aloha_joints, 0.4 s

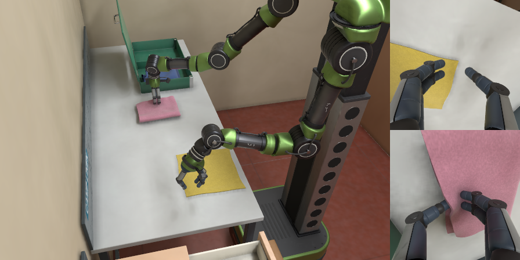R joints 29 34 47 -24 -70 -110, 586 -506 822, 1 26 -97, 4 97 26, 13, tips 0 -12 140, 12 18 144, -12 18 143. L joints -10 2 101 -15 -63 -158, 552 163 888, 5 1 -100, 98 17 5, 37, tips 0 28 146, 12 -27 147, -12 -27 147. Torso joints 698. Base. Camera 769 1068 1953, -19 -74 -65, -97 24 1
[-0.180, 0.041, 1.761, -0.263, -1.096, -2.759, 0.30, 0.000, 0.028, 0.146, 0.012, -0.027, 0.147, -0.012, -0.027, 0.147, 0.498, 0.594, 0.816, -0.415, -1.230, -1.924, 0.10, 0.000, -0.012, 0.140, 0.012, 0.018, 0.144, -0.012, 0.018, 0.143, 0.698, 0.000, 0.000, 0.000]

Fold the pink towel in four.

[-0.180, 0.042, 1.760, -0.263, -1.096, -2.759, 0.30, 0.000, 0.028, 0.146, 0.012, -0.027, 0.147, -0.012, -0.026, 0.147, 0.511, 0.614, 0.774, -0.360, -1.225, -1.946, 0.00, 0.000, -0.006, 0.140, 0.012, 0.008, 0.143, -0.012, 0.007, 0.143, 0.697, 0.000, 0.000, 0.000]
